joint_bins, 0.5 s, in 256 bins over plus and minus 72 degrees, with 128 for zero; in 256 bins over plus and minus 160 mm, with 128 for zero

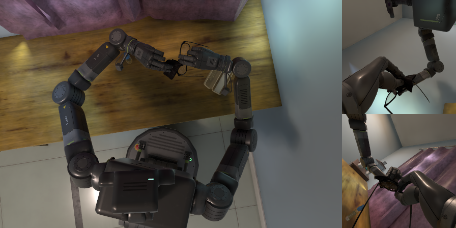R joints 47 20 -25 84 120 -69 -81, 498 -7 334, 16 85 -50, -28 53 80, 0, tips 15 42 123, 22 55 124, 6 56 124, -10 43 56, -22 42 51. L joints 60 36 -56 79 -16 74 65, 450 40 342, -1 -94 -33, 51 28 -81, 0, tips 13 -36 126, 24 -49 125, 6 -51 127, -10 -43 56, -22 -42 51. Torso joints 312. Base. Camera 186 -44 1313, 9 3 -100, 23 -97 -1

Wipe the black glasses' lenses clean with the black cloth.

111 121 140 134 140 142 133 0 128 128 128 128 128 128 128 128 128 128 128 128 128 128 128 124 105 129 88 154 163 146 0 128 123 126 127 131 127 128 131 126 128 128 128 128 128 128 128 128 128 128
